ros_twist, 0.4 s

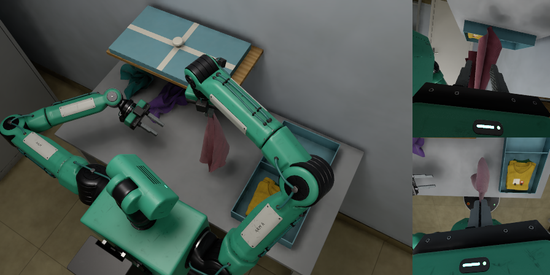R 409 -11 520, 7 3 -100, 20 -98 -1, 2. L 400 243 241, 2 -91 -42, 100 3 0, 37. Base. Camera -96 -393 1452, 39 32 -86, 52 -85 -8

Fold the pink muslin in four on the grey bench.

right_twist: {linear: {x: 0.007, y: -0.003, z: 0.003}, angular: {x: 0.09, y: 0.00, z: -0.55}}
right_gripper: {position: 0.000}
left_twist: {linear: {x: 0.003, y: -0.020, z: -0.008}, angular: {x: -0.05, y: -0.02, z: 0.02}}
left_gripper: {position: 0.037}
cmd_vel: {linear: {x: 0.000, y: 0.000}, angular: {z: 0.000}}
